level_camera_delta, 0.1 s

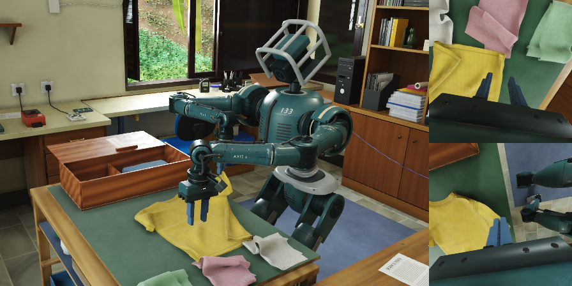R 46 645 1561, -7 100 -6, 82 9 57, 2. L -31 622 1128, -3 100 -2, -82 -3 -58, 35. Base. Camera 764, 1 32 95, 100 -3 0

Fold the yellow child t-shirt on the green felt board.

R498500499500500500499 L500500500
